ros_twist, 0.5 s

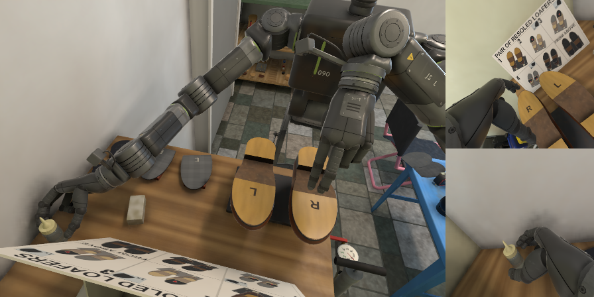R 763 -507 48, 84 0 -54, 0 -100 1, 53, tips 15 13 125, 23 80 125, 6 80 126, -10 40 66, -22 40 59. L 530 -20 231, 0 0 -100, -100 0 0, 96, tips 15 12 123, 23 -106 124, 6 -106 125, -10 -40 66, -21 -39 60. Base. Camera 907 -87 578, -68 -23 -70, -36 93 4

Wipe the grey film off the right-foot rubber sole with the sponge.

right_twist: {linear: {x: -0.103, y: 0.061, z: 0.038}, angular: {x: -0.11, y: 0.52, z: 0.23}}
right_gripper: {position: 0.053}
right_thumb: {thumb_x: 0.000, thumb_y: 0.000, thumb_z: 0.000}
right_index: {index_x: 0.000, index_y: 0.000, index_z: 0.000}
right_middle: {middle_x: 0.000, middle_y: 0.000, middle_z: 0.000}
right_ring: {ring_x: 0.000, ring_y: 0.000, ring_z: 0.000}
right_little: {little_x: 0.002, little_y: -0.002, little_z: 0.000}
left_twist: {linear: {x: 0.000, y: 0.000, z: 0.000}, angular: {x: 0.00, y: 0.00, z: 0.00}}
left_gripper: {position: 0.096}
left_thumb: {thumb_x: 0.000, thumb_y: 0.000, thumb_z: 0.000}
left_index: {index_x: 0.000, index_y: 0.000, index_z: 0.000}
left_middle: {middle_x: 0.000, middle_y: 0.000, middle_z: 0.000}
left_ring: {ring_x: 0.000, ring_y: 0.000, ring_z: 0.000}
left_little: {little_x: 0.000, little_y: 0.000, little_z: 0.000}
cmd_vel: {linear: {x: 0.000, y: 0.000}, angular: {z: 0.000}}
